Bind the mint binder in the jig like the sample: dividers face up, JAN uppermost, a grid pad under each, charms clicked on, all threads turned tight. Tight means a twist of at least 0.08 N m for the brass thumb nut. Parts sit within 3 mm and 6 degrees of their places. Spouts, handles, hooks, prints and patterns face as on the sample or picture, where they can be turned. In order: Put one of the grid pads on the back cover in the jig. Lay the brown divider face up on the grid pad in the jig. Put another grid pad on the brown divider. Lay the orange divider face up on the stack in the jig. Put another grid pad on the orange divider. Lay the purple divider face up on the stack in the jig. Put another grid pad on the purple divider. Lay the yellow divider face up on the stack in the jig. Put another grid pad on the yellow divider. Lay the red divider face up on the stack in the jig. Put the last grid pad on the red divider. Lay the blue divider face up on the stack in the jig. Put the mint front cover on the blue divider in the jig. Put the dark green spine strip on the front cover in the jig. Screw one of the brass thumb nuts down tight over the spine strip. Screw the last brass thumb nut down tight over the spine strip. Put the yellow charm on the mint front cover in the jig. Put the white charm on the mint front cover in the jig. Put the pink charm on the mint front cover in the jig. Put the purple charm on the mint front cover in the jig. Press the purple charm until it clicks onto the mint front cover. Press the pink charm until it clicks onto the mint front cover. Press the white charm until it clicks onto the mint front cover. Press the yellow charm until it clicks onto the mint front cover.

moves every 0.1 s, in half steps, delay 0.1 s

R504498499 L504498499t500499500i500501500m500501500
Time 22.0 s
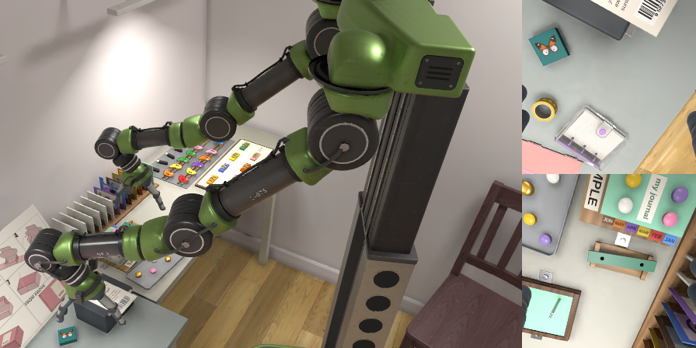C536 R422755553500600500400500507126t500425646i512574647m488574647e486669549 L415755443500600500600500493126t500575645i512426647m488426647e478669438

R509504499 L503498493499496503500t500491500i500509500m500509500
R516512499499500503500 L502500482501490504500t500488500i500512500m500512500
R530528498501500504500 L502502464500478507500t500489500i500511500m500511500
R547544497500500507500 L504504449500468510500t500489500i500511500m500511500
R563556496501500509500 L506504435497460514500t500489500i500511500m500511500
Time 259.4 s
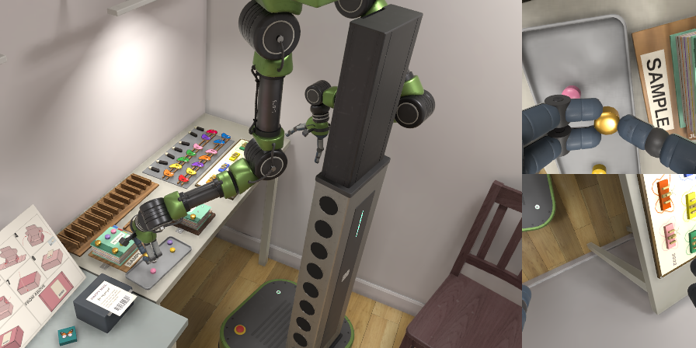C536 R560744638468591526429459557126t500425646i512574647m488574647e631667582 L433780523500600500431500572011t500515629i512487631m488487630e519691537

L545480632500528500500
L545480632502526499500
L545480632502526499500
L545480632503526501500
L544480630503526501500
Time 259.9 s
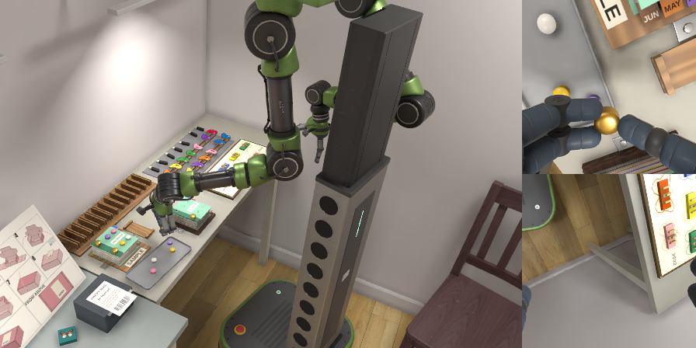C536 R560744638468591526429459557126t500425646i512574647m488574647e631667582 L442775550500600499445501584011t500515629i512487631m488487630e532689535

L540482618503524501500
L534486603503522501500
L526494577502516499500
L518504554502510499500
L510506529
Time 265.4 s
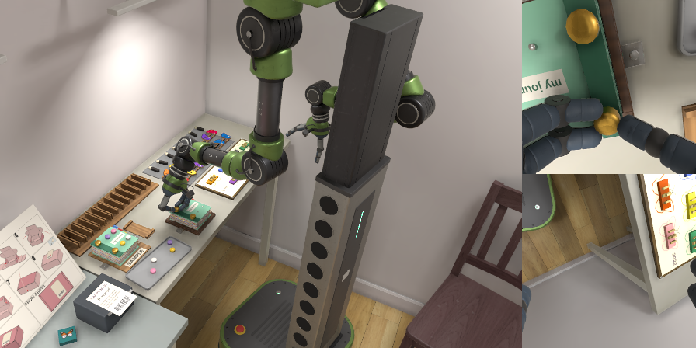C536 R560744638468591526429459557126t500425646i512574647m488574647e631667582 L448778574501600500418501443010t500515629i512487631m488488630e520691528

L500500500499640503500
L500500500499624503500
L498500501501600504500
L497500499502562503500
L497500499502532503500
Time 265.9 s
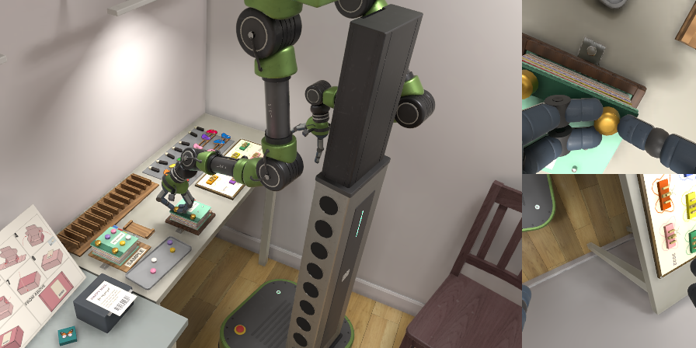C536 R560744638468591526429459557126t500425646i512574647m488574647e631667582 L448778574501600499401501517010t500515629i512487631m488488630e528689523

hold
Lt500496499m500503498
Lm500504498
Lt500495498i500506497
Lt500498499i500503499m500502499
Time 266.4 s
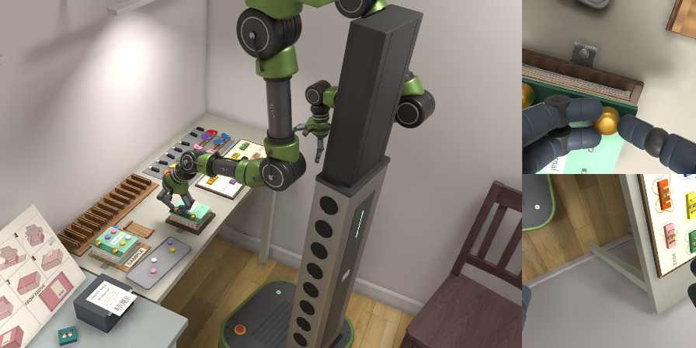C536 R560744638468591526429459557126t500425646i512574647m488574647e631667582 L448777574499600500403499525011t500515629i512487631m488487631e530689522

Lt500500499i500501500m500501500
Lt500502500i500498500m500498500
Lt500503500i500497500m500497500
Lt500504500i500496500m500496500
hold
Lm500497500
Li500498500
L502500499499486498500m500498500
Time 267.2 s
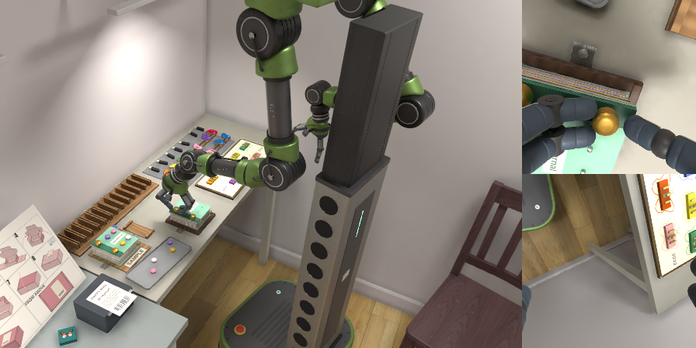C536 R560744638468591526429459557126t500425646i512574647m488574647e631667582 L448778574499600500403499525020t500519629i512482631m488483631e530689522

L502498499500462500500
L502498499502430499500
L499498498500398500500
L497500499500376500500
L497498499498362501500
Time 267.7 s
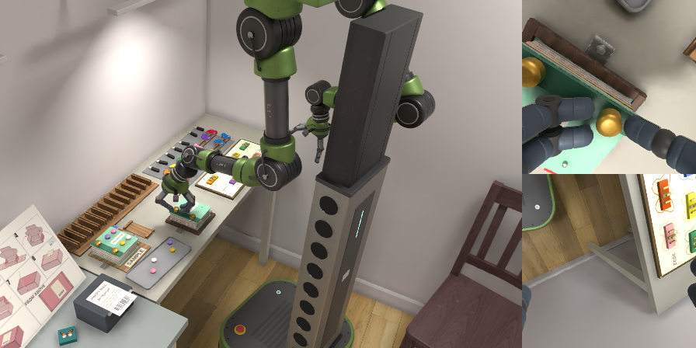C536 R560744638468591526429459557126t500425646i512574647m488574647e631667582 L449778573501600501403501476021t500520629i512481631m488482631e525690524

L497498499498358501500
L499498498498356501500
L502498499498356501500
L502498499497356499500
L502498499499356498500
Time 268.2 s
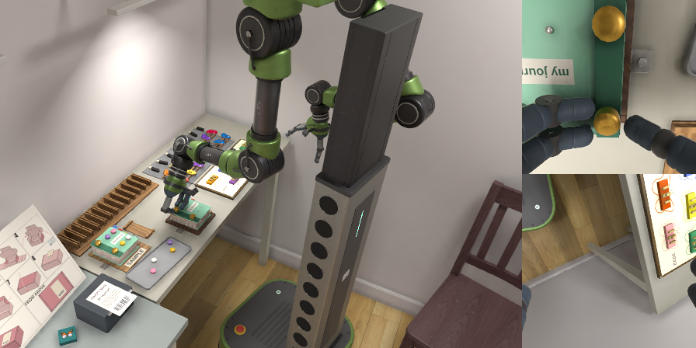C536 R560744638468591526429459557126t500425646i512574647m488574647e631667582 L448778573499600501460501409021t500520629i512481631m488481631e515691532

L503498501499356498500
L503500501501358497500
L503498501501358497500
L502500499501358497500
L502498499499358498500
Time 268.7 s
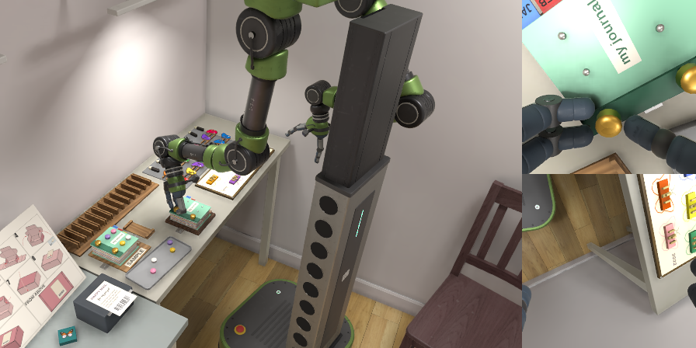C536 R560744638468591526429459557126t500425646i512574647m488574647e631667582 L449778574499600501564502424021t500520629i512481631m488481631e504691541

L503498498499356498500
L502498499501356497500
L502498499501356497500
L503498501501358497500
L503498501502358499500
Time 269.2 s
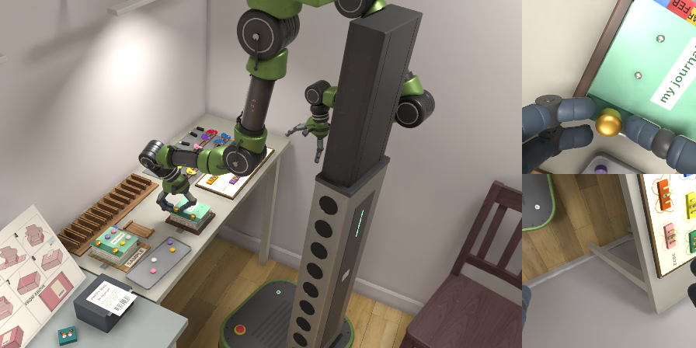C536 R560744638468591526429459557126t500425646i512574647m488574647e631667582 L449778574499600500600501504021t500520629i512481631m488481631e504691539

L501498502502356499500
L501498502502356499500
L501498502502356499500
L501498502502356499500
L500500500501356502500
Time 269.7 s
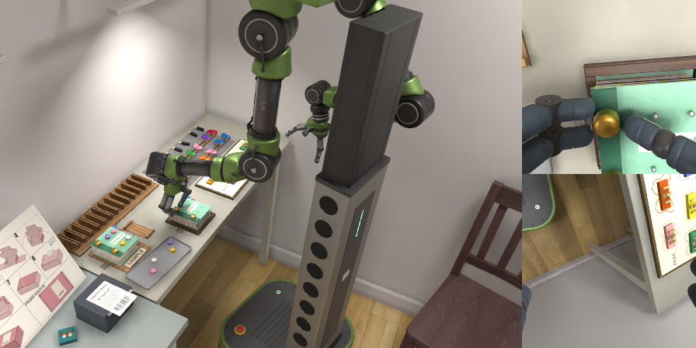C536 R560744638468591526429459557126t500425646i512574647m488574647e631667582 L449778574500600499549501587021t500520629i512481631m488481631e515691534

L500500500501358502500
L500500500501362502500
L500498500501372502500
L500498500502390503500
L498498501502416503500
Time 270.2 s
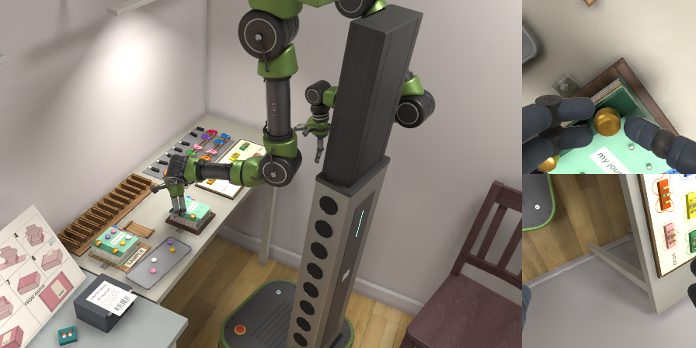C536 R560744638468591526429459557126t500425646i512574647m488574647e631667582 L449778574501600499449501586021t500520629i512481631m488481631e530689527

L497498502502450503500
hold
hold
hold
hold
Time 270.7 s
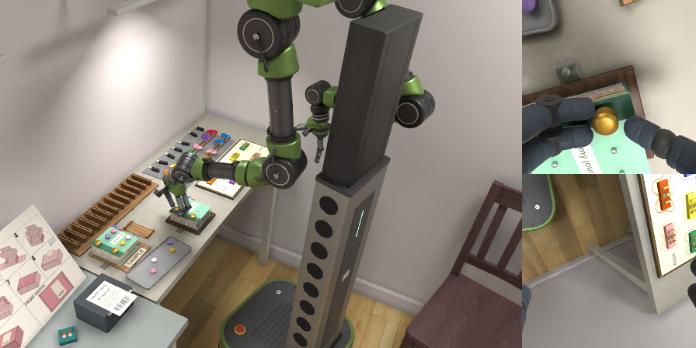C536 R560744638468591526429459557126t500425646i512574647m488574647e631667582 L448777574500600500432500573021t500520629i512481631m488481631e532689525

Lt500497500i500504499m500504500
Lt500495500i500506499m500505500
Lm500505500
Lt500499500i500501500m500501500
Lt500499499i500501499m500501499
Lt500497498i500502499m500503498
L500500500500502500500t500496497i500503498m500504498
L500500500500522500500
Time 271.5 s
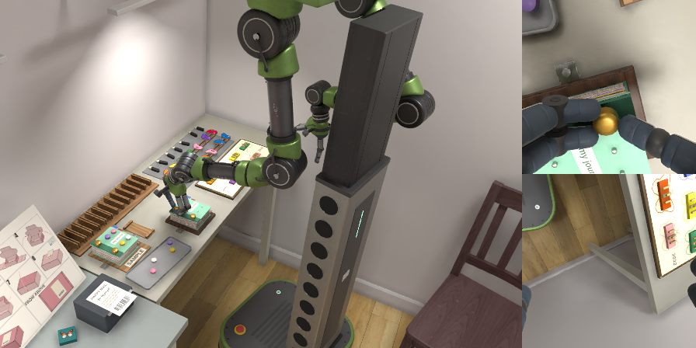C536 R560744638468591526429459557126t500425646i512574647m488574647e631667582 L448777574500600500432500573011t500514628i512486630m488486630e532689525

L503500501500548500500t500496498i500504498m500504498
L503500501500584500500t500498500i500502500m500503499
L503500501500614500500t500497500i500503500
L501500502500632500500t500497499i500502500
L499500503503640501500t500496498i500502499
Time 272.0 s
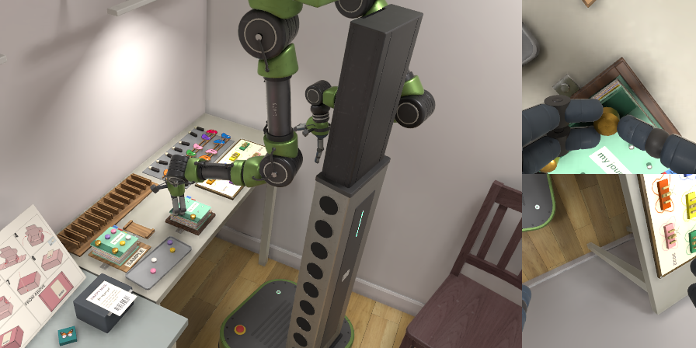C536 R560744638468591526429459557126t500425646i512574647m488574647e631667582 L449778574500600499483501598011t500514629i512487630m488487630e527690530

L501500502503644501500i500503498m500503498
L500500500502644499500t500496498m500504498
L500500500501644497500
L500500500499644498500
L502500499499644498500
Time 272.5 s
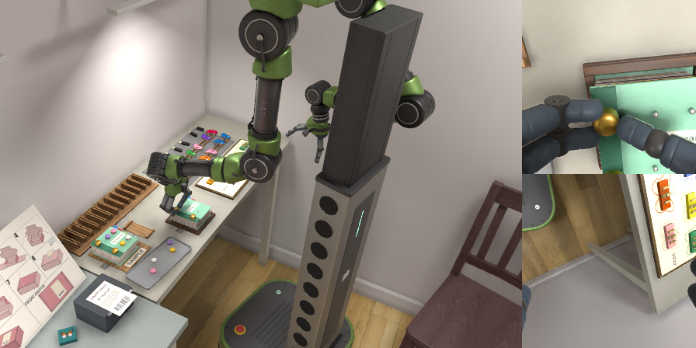C536 R560744638468591526429459557126t500425646i512574647m488574647e631667582 L449778574499600500574501567010t500514628i512487630m488487630e512691535

L501500497499644498500
L501500497499644498500
L501500497499644498500
L501500497497644499500
L499500498497644499500
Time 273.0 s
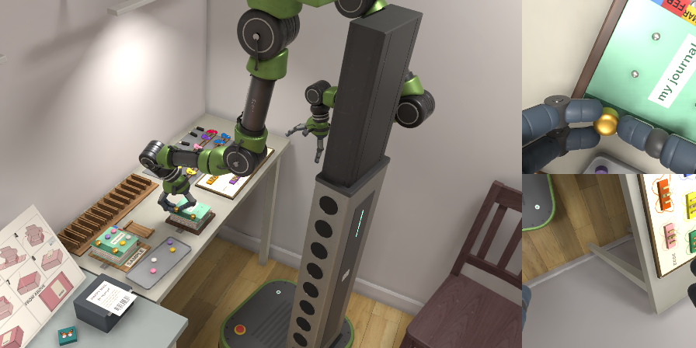C536 R560744638468591526429459557126t500425646i512574647m488574647e631667582 L449778574499600501598501482010t500514628i512487630m488487630e504691539

L499500498497644499500
L499500498497642499500
L499500498498642501500
L497500499498644501500
L497500499498644501500
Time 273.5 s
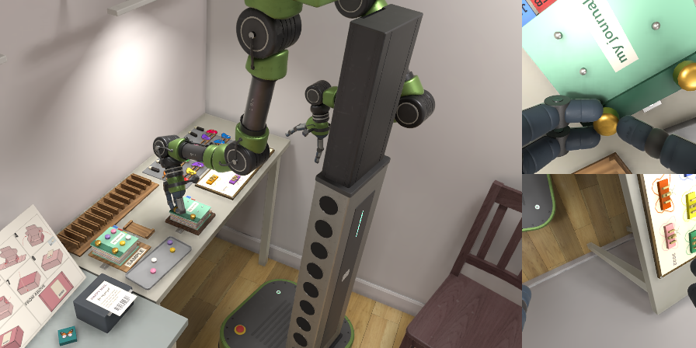C536 R560744638468591526429459557126t500425646i512574647m488574647e631667582 L449778573499600501527501404010t500514628i512487630m488487630e507691539

L497500499497644499500
L498500501497644499500
L498500501498644501500
L498500501500644500500
L498500501500644500500
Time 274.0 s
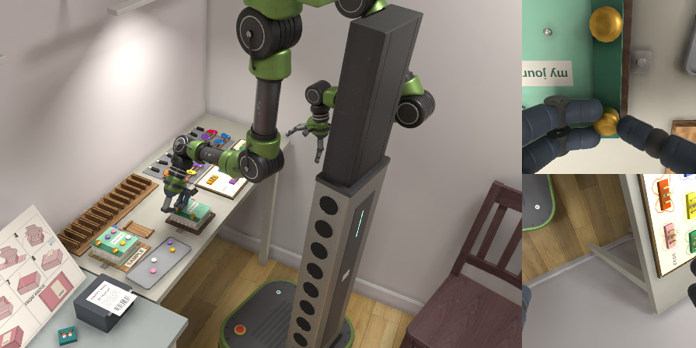C536 R560744638468591526429459557126t500425646i512574647m488574647e631667582 L448778573501600500432501426010t500514628i512487630m488487630e518691530

L498500501499644503500
L499500503499640503500
L498500501499624503500
L500500500501602502500
L498500501502568503500
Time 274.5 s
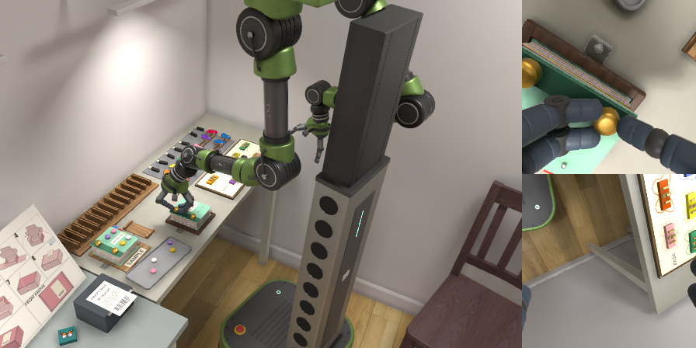C536 R560744638468591526429459557126t500425646i512574647m488574647e631667582 L448778574501600499400501504010t500514628i512487630m488487630e526690523

hold
Lt500497499
Lt500498500i500502499m500502499
hold
hold
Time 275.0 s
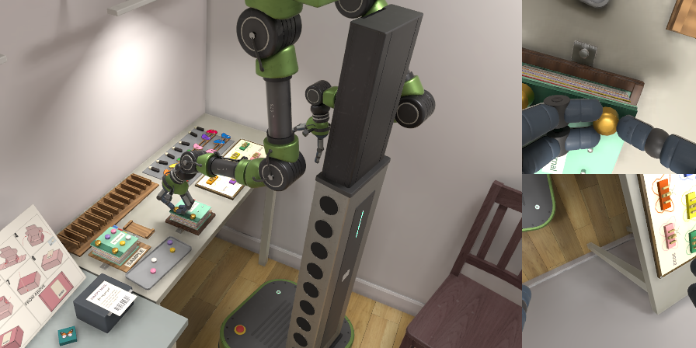C536 R560744638468591526429459557126t500425646i512574647m488574647e631667582 L448778574500600500403500525012t500515628i512486630m488486630e530689522

Lt500499499i500502499m500502499
Lt500500499i500501500m500501500
Lt500501500i500499500m500499500
Lt500503500i500497500m500497500
Lt500503500i500496500m500496500
Lt500503500
hold
Lt500501501
L502500499500488500500t500501501i500499500m500499500
L501500497500466500500
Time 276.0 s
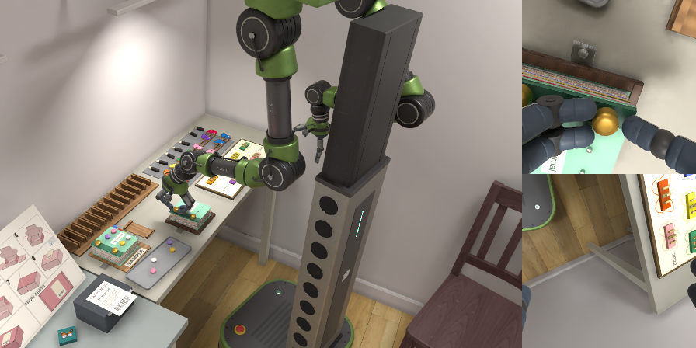C536 R560744638468591526429459557126t500425646i512574647m488574647e631667582 L448778574500600500403500525019t500518629i512482630m488482631e530689523

L501500497500434500500
L499498498500400500500t500501500
L499498498500376500500
L497498499498364501500
L497498499498358501500
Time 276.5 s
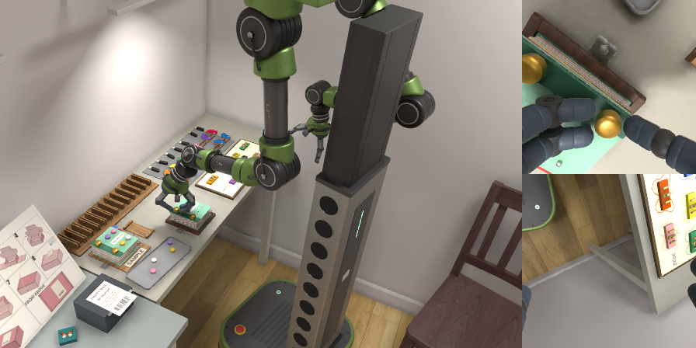C536 R560744638468591526429459557126t500425646i512574647m488574647e631667582 L449778573501600501405501468021t500520629i512482630m488482631e523690525

L499498498498356501500
L502498499498356501500
L502498499499356498500
L503498501499356498500
L503498501499356498500
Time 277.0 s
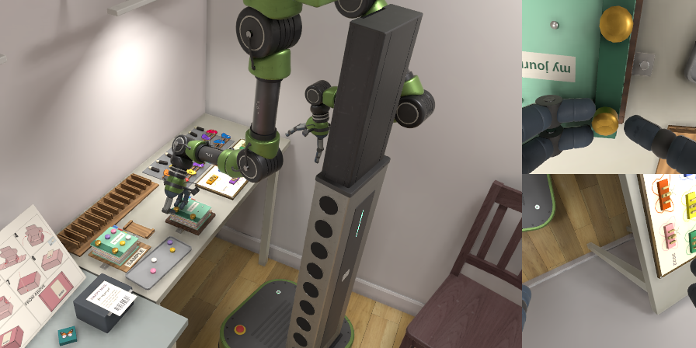C536 R560744638468591526429459557126t500425646i512574647m488574647e631667582 L448778573499600501477501403021t500520629i512482630m488482631e511691536

L503500501499358498500
L502500499501358497500
L502498499501358497500
L502498499501356497500
L503498498501356497500
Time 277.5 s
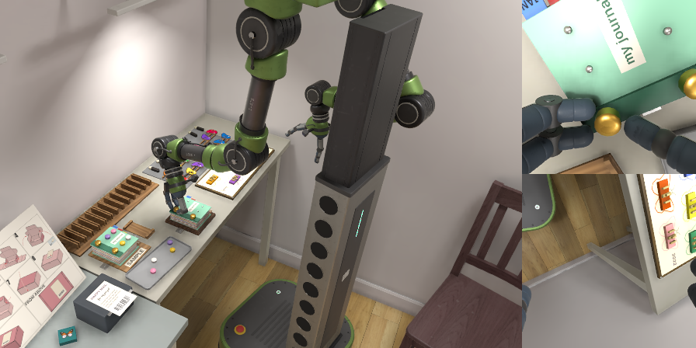C536 R560744638468591526429459557126t500425646i512574647m488574647e631667582 L449778574499600501570501429021t500520629i512482630m488482631e503691541

L502498499501356497500
L501498502501358497500
L501498502501358497500
L503498501501358497500
L503498501502356499500
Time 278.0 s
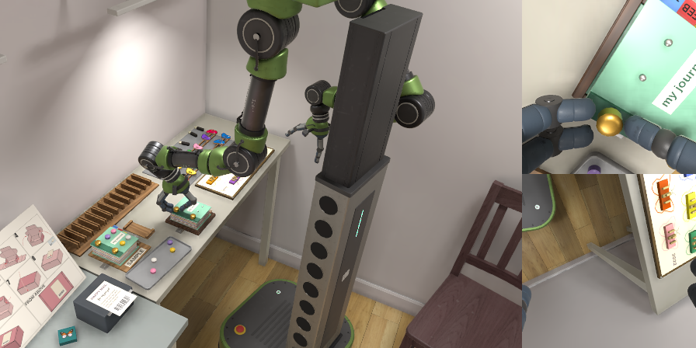C536 R560744638468591526429459557126t500425646i512574647m488574647e631667582 L449778574499600500598501522021t500520629i512482630m488482631e507691537

L503498501502356499500
L501498502502356499500
L501498502502356499500
L500500500500356500500
L500500500501358502500
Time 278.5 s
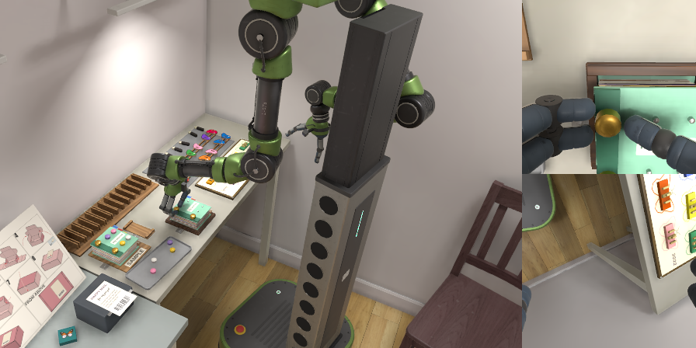C536 R560744638468591526429459557126t500425646i512574647m488574647e631667582 L449778574500600499532500595021t500520629i512482630m488482631e521691532

L500500500501360502500
L500498500501370502500
L498498501502388503500
L498498501502414503500
L498498501502448503500
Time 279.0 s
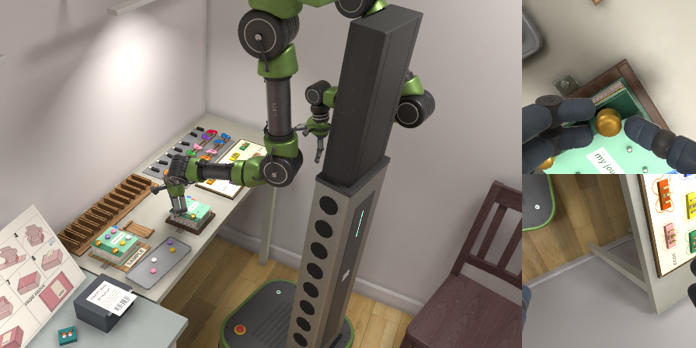C536 R560744638468591526429459557126t500425646i512574647m488574647e631667582 L448778574501600499445501583021t500520629i512482630m488482631e531689526

L498498501501474502500
hold
hold
hold
hold
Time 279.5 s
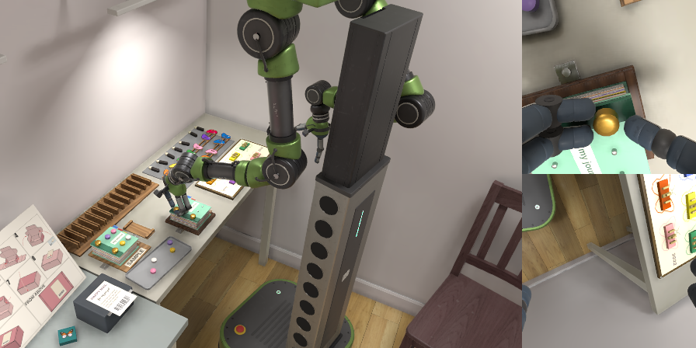C536 R560744638468591526429459557126t500425646i512574647m488574647e631667582 L448778574500600500431500573021t500520629i512482630m488482631e532689525

Lt500498500i500502500m500502500
Lt500495500i500504500m500505500
hold
Lt500495500i500504500m500505500
Lt500499499i500501500m500501499
Lt500498498i500501499m500502498
L500500500500502500500
L500500500500520500500t500496498i500502499m500503499
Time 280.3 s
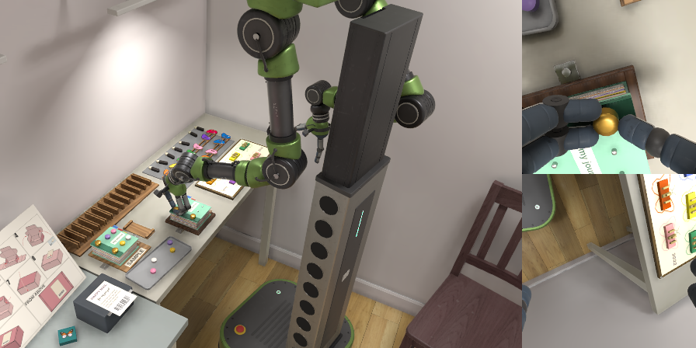C536 R560744638468591526429459557126t500425646i512574647m488574647e631667582 L448778574500600500431500573012t500515629i512486630m488486630e532689525

L500500500500546500500t500497499
L502500499500580500500
L503500501500610500500t500497499i500502500m500504499
L501500502500630500500
L501500502503640501500t500496498i500502499
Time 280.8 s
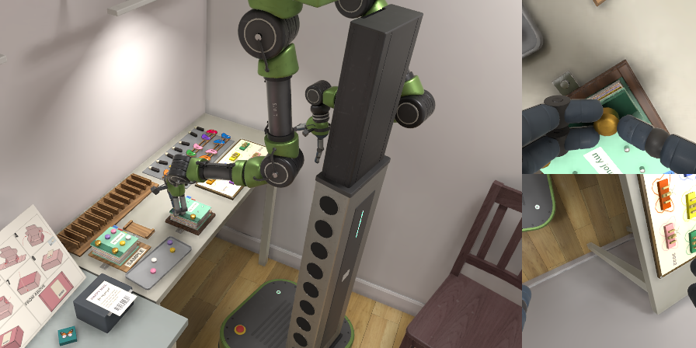C536 R560744638468591526429459557126t500425646i512574647m488574647e631667582 L449778574500600499462501593011t500515629i512487629m488486630e529690528

L501500502503644501500t500495498i500503499m500504498
L501500502502646499500
L502502499501646497500
L502502499501644497500
L502502499499644496500
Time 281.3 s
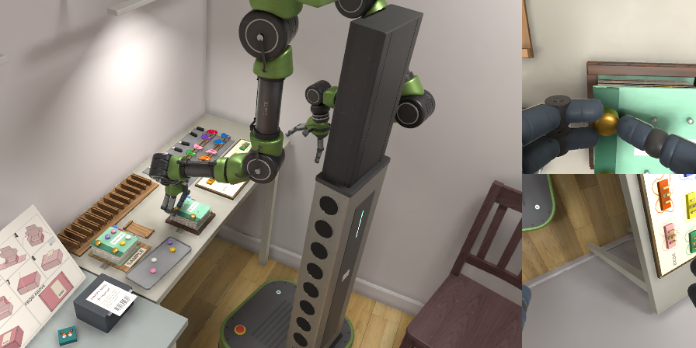C536 R560744638468591526429459557126t500425646i512574647m488574647e631667582 L449778574498600500558501582010t500514628i512487630m488486630e516691534

L501500497498644497500
L501500497498644497500
L501500497499644498500
L501500497497644499500
L501500497497644499500
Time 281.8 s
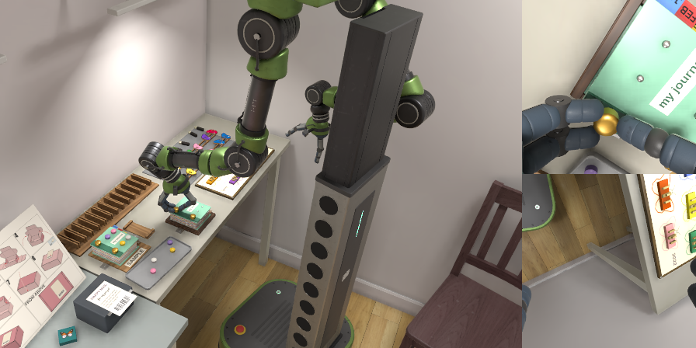C536 R560744638468591526429459557126t500425646i512574647m488574647e631667582 L449778574499600501599501484010t500514629i512488630m488486630e503691540

L499502498497644499500
L499500498497644499500
L499500498497644499500
L497502499497644502500
L496502498497646502500
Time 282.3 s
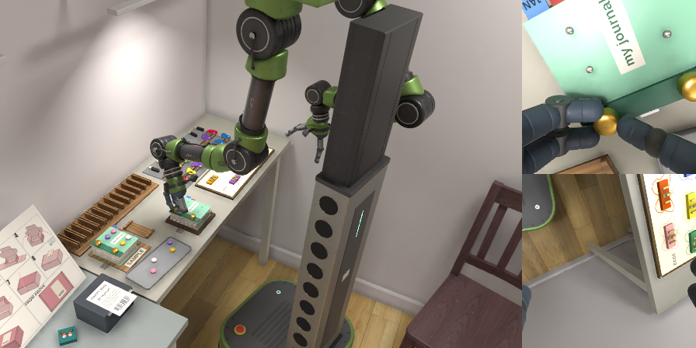C536 R560744638468591526429459557126t500425646i512574647m488574647e631667582 L449778573500600502539501408010t500514629i512488630m488486630e507691540

L497500499497646502500
L497500499497646502500i500503498
L497502499499646503500
L497502499499646503500
L497500499499646503500
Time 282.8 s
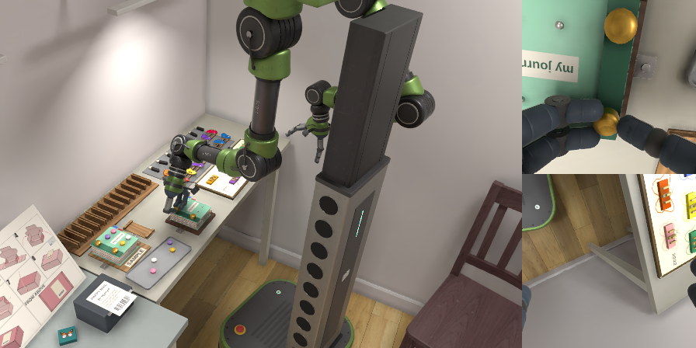C536 R560744638468591526429459557126t500425646i512574647m488574647e631667582 L449778573501600501451501413010t500514629i512487630m488487630e515691533

L498500501499646503500
L498500501501644504500
L498500501501628504500
L498500501502606506500
L498500501502572506500
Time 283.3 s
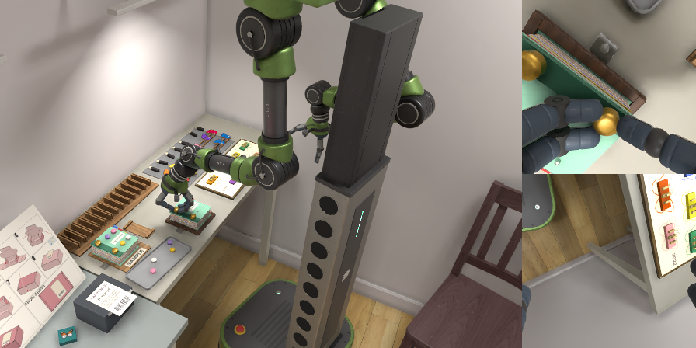C536 R560744638468591526429459557126t500425646i512574647m488574647e631667582 L448778574502600500400502502010t500514629i512487629m488487630e528690523

hold
hold
hold
Lt500497499m500503499
Li500505497m500504499
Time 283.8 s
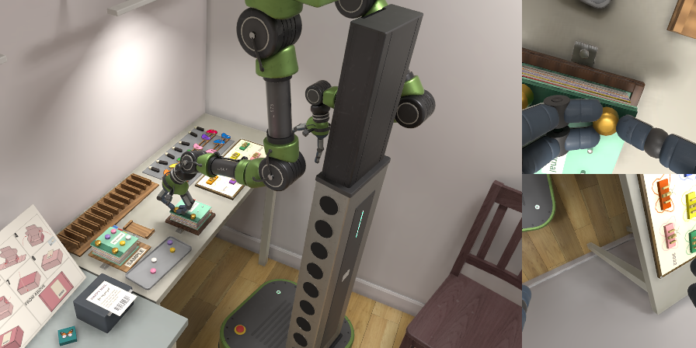C536 R560744638468591526429459557126t500425646i512574647m488574647e631667582 L448778574500600500403500525010t500514629i512487630m488487630e530689522

Lt500498499i500503498m500502499
Lt500499500i500501500m500501500
Lt500501500i500499500m500499500
Lt500503500i500497500m500497500
Lt500504500i500496500m500496500
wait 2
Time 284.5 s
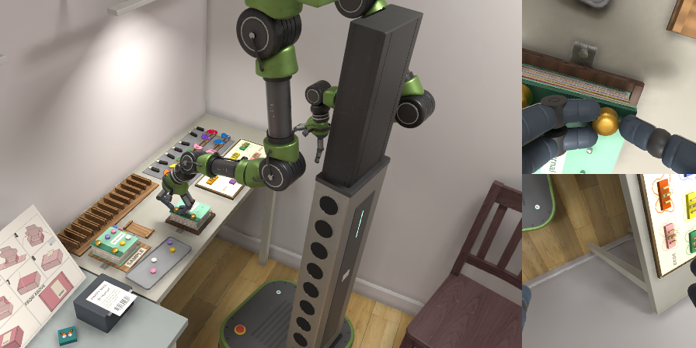C536 R560744638468591526429459557126t500425646i512574647m488574647e631667582 L448778574500600500403500525017t500517629i512484630m488484630e530689522

hold
L500500500500492500500t500501500m500499500
L500500500500468500500i500499501
L502500499499438498500
L501498497499404498500
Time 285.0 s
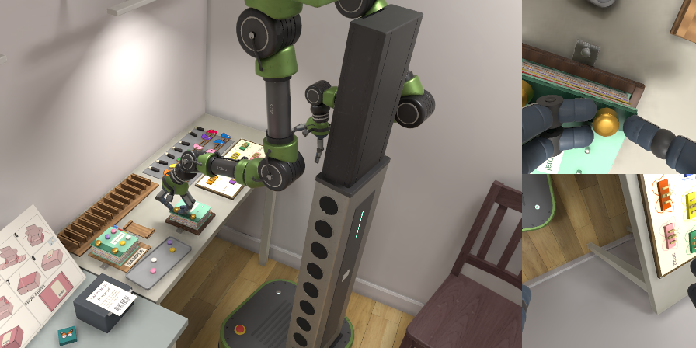C536 R560744638468591526429459557126t500425646i512574647m488574647e631667582 L448778574500600500401500516020t500519629i512482630m488482631e529689522

L499498498500378500500
L497498499499364503500
L497498499499358503500
L499498498498356501500
L500498500498356501500
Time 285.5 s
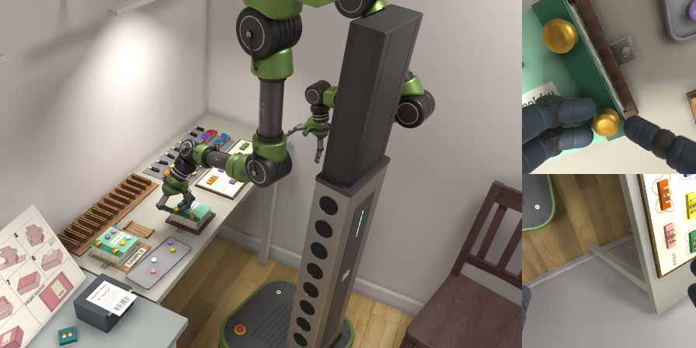C536 R560744638468591526429459557126t500425646i512574647m488574647e631667582 L448778573500600501431501428020t500519629i512482631m488482631e518691529

L502498499499356498500
L502498499499356498500
L503498498499356498500
L502498499499358498500
L502500499501358497500
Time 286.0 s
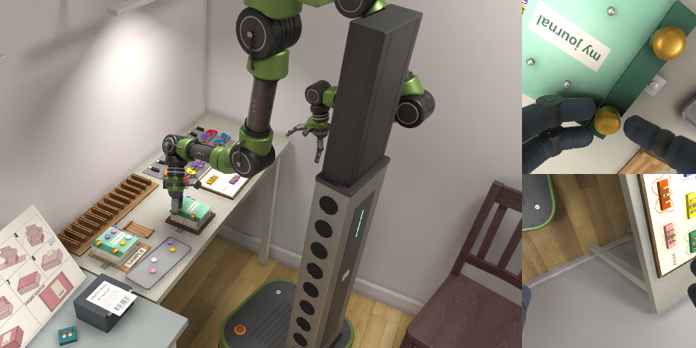C536 R560744638468591526429459557126t500425646i512574647m488574647e631667582 L449778573499600501516501401020t500519629i512482631m488482631e509691538

L502498499501358497500
L503498501501358497500
L503498501501358497500
L502498499501356497500
L500498500501356497500
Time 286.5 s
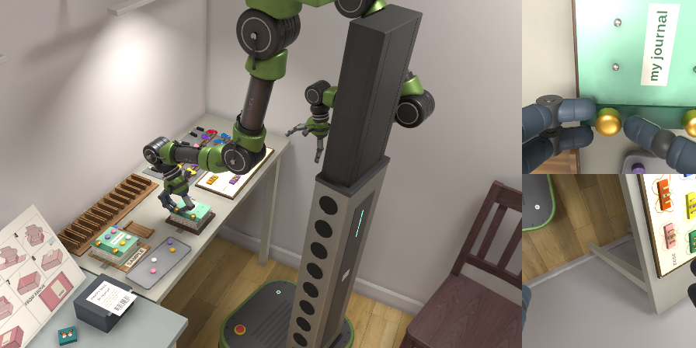C536 R560744638468591526429459557126t500425646i512574647m488574647e631667582 L449778574499600501592501460020t500519629i512482631m488482631e503691541

L503498501501356497500
L503500501501358497500
L503500501502356499500
L501498502502356499500
L501498502502356499500
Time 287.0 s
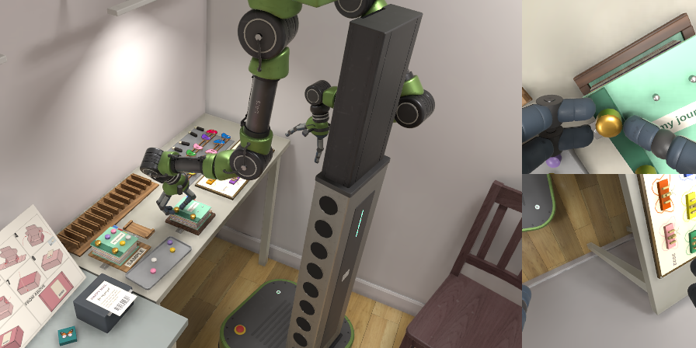C536 R560744638468591526429459557126t500425646i512574647m488574647e631667582 L449778574499600500582501557020t500519629i512482631m488482631e509691536

L501498502502358499500
L500498500500358500500
L500498500501358502500
L500498500501360502500
L500498500501366502500
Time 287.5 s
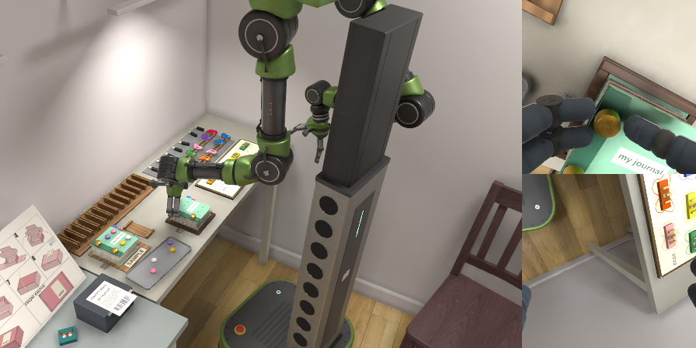C536 R560744638468591526429459557126t500425646i512574647m488574647e631667582 L449778574501600499485501599020t500519629i512482631m488482631e526690530

L498498501502384503500
L498498501502410503500
L497498502502444503500
hold
hold
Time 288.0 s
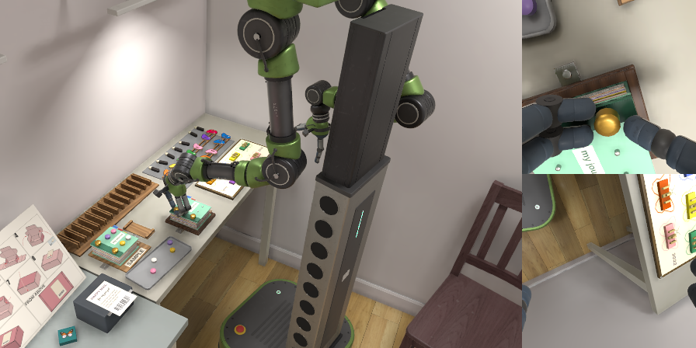C536 R560744638468591526429459557126t500425646i512574647m488574647e631667582 L448778574500600500433500574020t500519629i512482631m488482631e531689526

hold
hold
Lt500499500i500502500m500502500
Lt500496500i500505500m500505500
hold
Lt500496500i500505500m500505500
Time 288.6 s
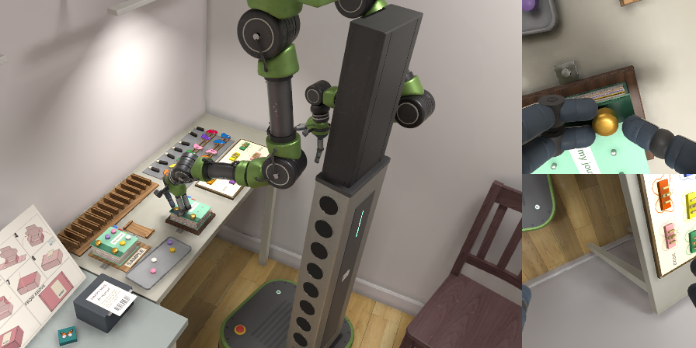C536 R560744638468591526429459557126t500425646i512574647m488574647e631667582 L448778574500600500431500573015t500517629i512485631m488485631e531689525

L500500500t500500499i500500499m500501500
Lt500499499i500501499m500501499
Lt500498498i500501498m500502498
L500500500500518500500
L500500500500542500500t500496499i500503499m500503499
L501500502500578500500m500503499
